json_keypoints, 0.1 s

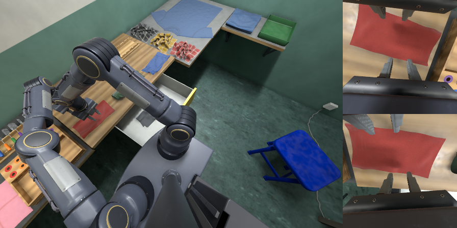R 536 -14 884, -1 0 -100, 18 -98 0, 34. L 638 25 886, -18 1 -98, -17 98 4, 34. Base. Head -55 66. Camera 9 -49 1534, 23 -33 -91, -82 -57 0
{"right": {"points": [537.5, -13.6, 1004.3, 531.6, 13.1, 884.4, 541.3, -40.3, 884.3]}, "left": {"points": [659.2, 24.0, 1004.0, 633.5, 52.2, 887.1, 642.7, -1.4, 884.7]}, "base": [0.0, 0.0, 0.000], "head": [-0.959, 1.151]}

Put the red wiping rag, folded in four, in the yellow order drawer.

{"right": {"points": [535.3, -3.8, 999.5, 533.6, 23.1, 879.5, 537.6, -31.0, 879.5]}, "left": {"points": [659.2, 18.4, 1000.1, 635.6, 46.1, 882.6, 641.1, -8.1, 881.3]}, "head": [-0.957, 1.152]}
